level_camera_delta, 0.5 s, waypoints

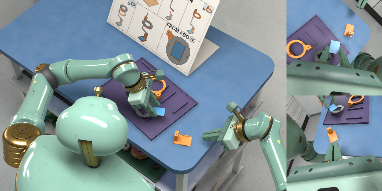R 166 1305 798, -73 63 26, 43 13 89, 3. L 0 1287 896, 44 89 -10, -20 -1 -98, 31. Base. Camera 1363, -2 80 59, 100 3 0

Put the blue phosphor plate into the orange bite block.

R506521499520480513503 L588511428500504499496 B500500500
